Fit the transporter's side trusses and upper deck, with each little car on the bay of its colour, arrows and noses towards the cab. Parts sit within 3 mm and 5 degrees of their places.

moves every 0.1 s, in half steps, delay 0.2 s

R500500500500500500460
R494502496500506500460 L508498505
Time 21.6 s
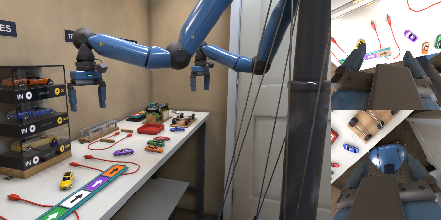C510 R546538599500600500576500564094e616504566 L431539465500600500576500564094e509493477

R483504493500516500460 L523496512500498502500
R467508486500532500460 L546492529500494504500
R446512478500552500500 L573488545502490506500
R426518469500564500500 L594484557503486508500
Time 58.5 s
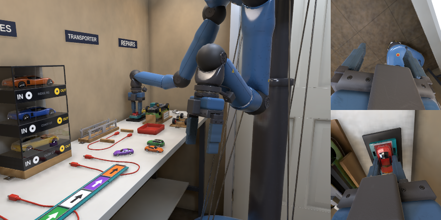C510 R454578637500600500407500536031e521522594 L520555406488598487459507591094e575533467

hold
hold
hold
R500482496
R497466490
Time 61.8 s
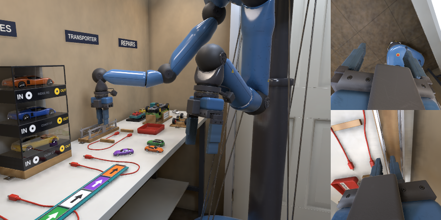C510 R422574551501600500407500536022e501513562 L520555406488598487459507591094e575533467

R500504500
hold
R500500500500500500478
hold
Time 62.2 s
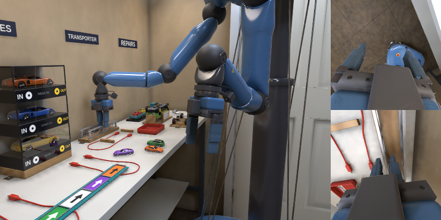C510 R422576551500600500407500536022e501513562 L520555406488598487459507591094e575533467

hold
hold
hold
hold
hold
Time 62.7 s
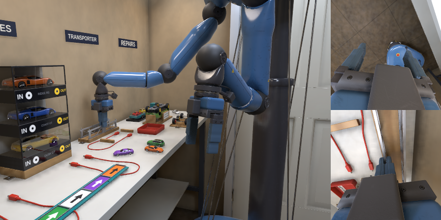C510 R422576551500600500407500536005e501513562 L520555406488598487459507591094e575533467

hold
R502482500
R502462502
R507436514
R518420531
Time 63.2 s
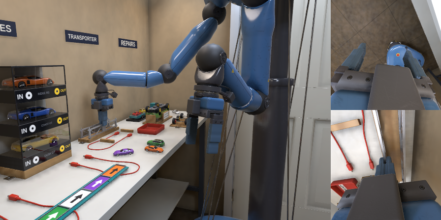C510 R422574551500600500407500536004e501513562 L520555406488598487459507591094e575533467

R534436558
R546462585
R554484604
R554496614
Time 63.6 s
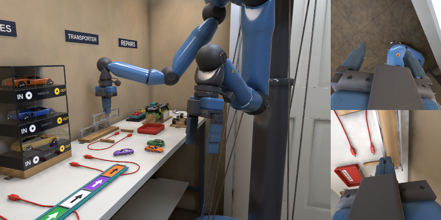C510 R427560560500600500407500536004e504516565 L520555406488598487459507591094e575533467

R553500621
R551500621
R547500623
R543500623
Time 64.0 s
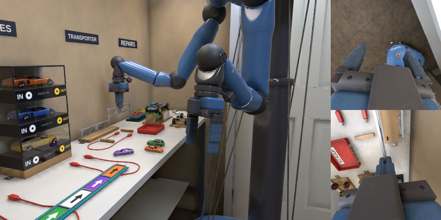C510 R438558586500600500407500536004e514522575 L520554406488598487459507591094e575533467

R539502624
R537502626
R533500628
R529498628
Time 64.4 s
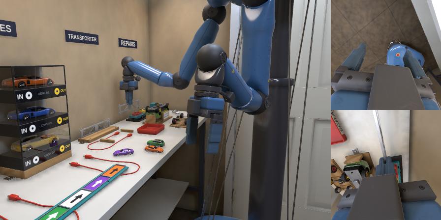C510 R447559613500600499407500536004e519523584 L520555406488598487459507591094e575533467

R525498629
R521500627
R516502615
R513506595502500502500
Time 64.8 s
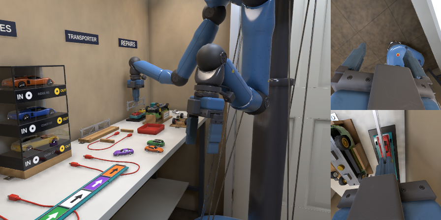C510 R454559641500600499407500536004e518520596 L520555406488598487459507591094e575533467

R506526562
R502544530
R501542510
R500530500
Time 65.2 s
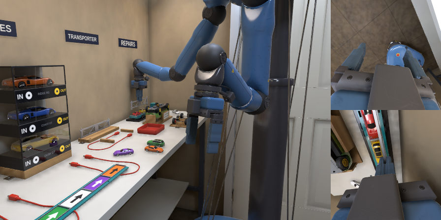C510 R456563659500600500407500536004e516514607 L520554406488598487459507591094e575533467

R500516498
hold
hold
hold
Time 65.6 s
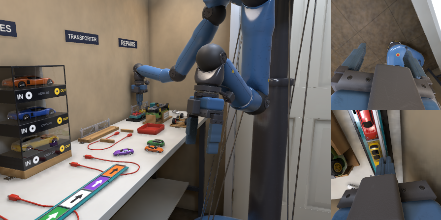C510 R456569660500600500407499536004e516514607 L520555406488598487459507591094e575533467

R498502498
R498506498
R500508500
R500510500
R500510500
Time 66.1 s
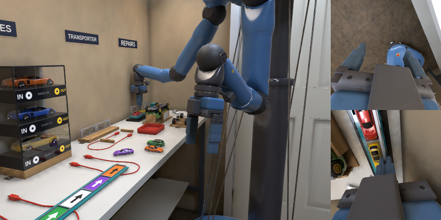C510 R456569660500600500407499536004e516514607 L520555406488598487459507591094e575533467

R500510500
R500510500
R500508500
hold
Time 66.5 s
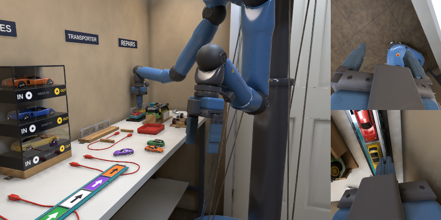C510 R456572660500600500407499536004e516514607 L520555406488598487459507591094e575533467

hold
R500502500500500500510
hold
hold
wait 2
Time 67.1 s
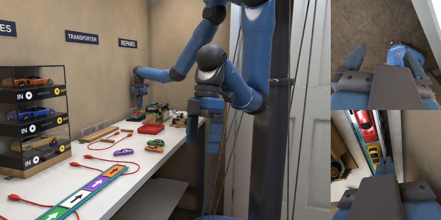C510 R456572660499600500407499536004e516514607 L520555406488598487459507591094e575533467

hold
hold
hold
R500482500
R500466498
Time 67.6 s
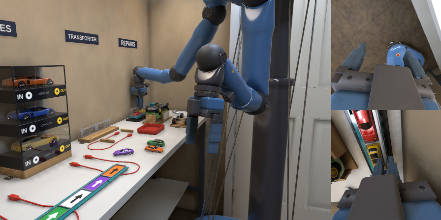C510 R456573660499600500407499536014e516514607 L520555406488598487459507591094e575533467

R499462486
R496468468
R488480439500500502500
R480494411502500504508
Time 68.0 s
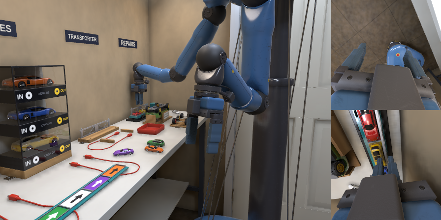C510 R455565656499600500407499536014e517516605 L520554406488598487459507591094e575533467

R474500392502500504500
R470500382502500506500
R465500378500500506500
R461500378500500506500
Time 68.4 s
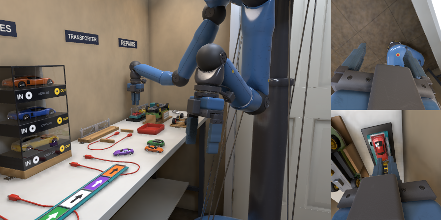C510 R450564634496600503407495536022e520522592 L520555406488598487459507591094e575533467

R457500381
R456500383500500504500
R454500383
R452500385
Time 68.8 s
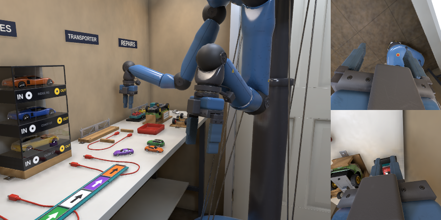C510 R442564610493600503407492536022e520524584 L520554406488598487459507591094e575533466

R446500388
R442500388
R440504388
R438508390
